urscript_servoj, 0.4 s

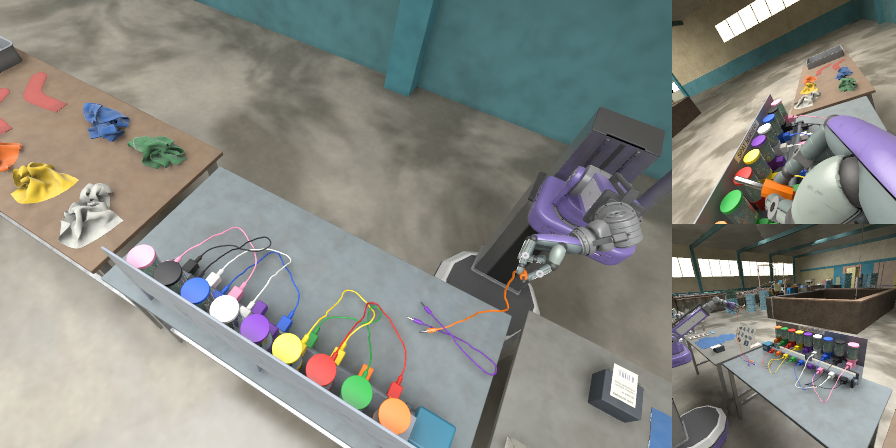R joints 5 121 16 -43 -66 113, 648 -166 579, 89 -10 -45, -12 -99 -1, 0, tips 15 37 121, 17 60 122, 7 33 70, -8 28 64, -17 31 56. Torso joints 704. Base. Camera 1222 -362 1309, -50 -26 -83, -54 84 6
servoj([0.0839, 2.1057, 0.016, -0.7486, -1.1455, 1.9679])
rq_move(255)
set_thumb([0.015, 0.037, 0.121])
set_index([0.017, 0.060, 0.122])
set_middle([0.007, 0.033, 0.070])
set_ring([-0.008, 0.028, 0.064])
set_little([-0.017, 0.031, 0.056])
set_torso([0.704])
set_base([0.000, 0.000, 0.0000])

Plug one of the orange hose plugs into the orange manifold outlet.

servoj([0.1242, 2.2914, 0.038, -0.5780, -1.1407, 1.7813])
set_thumb([0.021, 0.067, 0.104])
set_index([0.022, 0.029, 0.107])
set_ring([-0.008, 0.028, 0.063])
set_little([-0.017, 0.031, 0.057])
